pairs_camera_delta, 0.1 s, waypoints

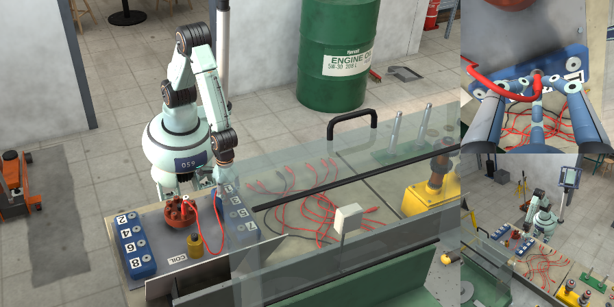R -15 154 1749, 2 80 60, 47 -54 70, 10, tips 0 -14 146, 12 8 146, -9 5 144. Base. Camera 1280, -3 -80 -60

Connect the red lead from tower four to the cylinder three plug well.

position x=+0 y=+0 z=+0 grip=-10 thumb thumb_x=+0 thumb_y=+9 thumb_z=-4 index index_x=-10 index_y=-7 index_z=-5 middle middle_x=+5 middle_y=-3 middle_z=-2 | base forward=+0 left=+0 turn_left=+0.0
